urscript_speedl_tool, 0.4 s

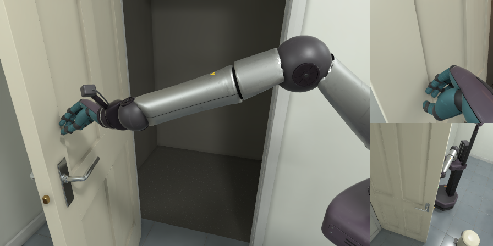R -319 292 621, -81 59 -5, -30 -33 90, 14, tips 15 32 125, 21 61 126, 4 61 125, -12 62 122, -28 64 109. Camera 1467, 0 41 91, 100 0 0

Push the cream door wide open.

speedl(in_tool([0.050, 0.042, 0.104, 0.04, 0.22, -0.16]), a=5)
rq_move(216)
set_thumb([0.000, 0.000, 0.000])
set_index([0.000, 0.000, 0.000])
set_middle([0.000, 0.000, 0.000])
set_ring([0.000, 0.000, 0.000])
set_little([0.000, 0.000, 0.000])
